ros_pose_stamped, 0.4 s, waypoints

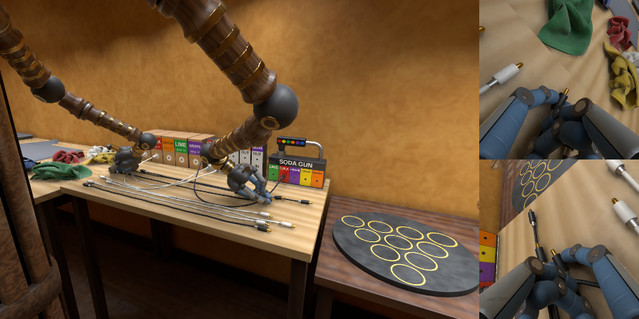R 602 -357 16, 19 -77 -60, -14 59 -80, 0, tips 0 21 144, 18 1 178, 0 -25 103, -16 -1 178. L 587 457 16, -7 80 -60, -6 60 80, 0, tips 0 -21 145, 14 0 178, 0 25 103, -16 0 179. Base. Camera -224 -607 429, 87 39 -29, 41 -91 1
right_pose: {position: {x: 0.6017, y: -0.3571, z: 0.0158}, orientation: {x: -0.104, y: 0.890, z: -0.442, w: 0.054}}
right_gripper: {position: 0.0000}
right_thumb: {thumb_x: 0.0000, thumb_y: 0.0211, thumb_z: 0.1438}
right_index: {index_x: 0.0175, index_y: 0.0005, index_z: 0.1779}
right_middle: {middle_x: 0.0000, middle_y: -0.0254, middle_z: 0.1028}
right_ring: {ring_x: -0.0165, ring_y: -0.0005, ring_z: 0.1783}
left_pose: {position: {x: 0.5866, y: 0.4573, z: 0.0162}, orientation: {x: 0.041, y: -0.894, z: -0.446, w: 0.018}}
left_gripper: {position: 0.0000}
left_thumb: {thumb_x: 0.0000, thumb_y: -0.0212, thumb_z: 0.1447}
left_index: {index_x: 0.0142, index_y: 0.0005, index_z: 0.1779}
left_middle: {middle_x: -0.0001, middle_y: 0.0249, middle_z: 0.1031}
left_ring: {ring_x: -0.0155, ring_y: 0.0002, ring_z: 0.1787}
base: {forward: 0.0000, left: 0.0000, turn_left: 0.000}

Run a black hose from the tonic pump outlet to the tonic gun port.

right_pose: {position: {x: 0.6011, y: -0.3572, z: 0.0103}, orientation: {x: -0.105, y: 0.887, z: -0.447, w: 0.053}}
right_thumb: {thumb_x: 0.0000, thumb_y: 0.0272, thumb_z: 0.1404}
right_index: {index_x: 0.0175, index_y: 0.0004, index_z: 0.1790}
right_middle: {middle_x: 0.0000, middle_y: -0.0252, middle_z: 0.1123}
right_ring: {ring_x: -0.0179, ring_y: 0.0004, ring_z: 0.1796}
left_pose: {position: {x: 0.5866, y: 0.4566, z: 0.0126}, orientation: {x: 0.040, y: -0.893, z: -0.448, w: 0.018}}
left_thumb: {thumb_x: 0.0000, thumb_y: -0.0270, thumb_z: 0.1399}
left_index: {index_x: -0.0033, index_y: 0.0000, index_z: 0.1676}
left_middle: {middle_x: -0.0001, middle_y: 0.0251, middle_z: 0.1110}
left_ring: {ring_x: 0.0028, ring_y: -0.0001, ring_z: 0.1682}
base: {forward: 0.0000, left: 0.0000, turn_left: 0.001}
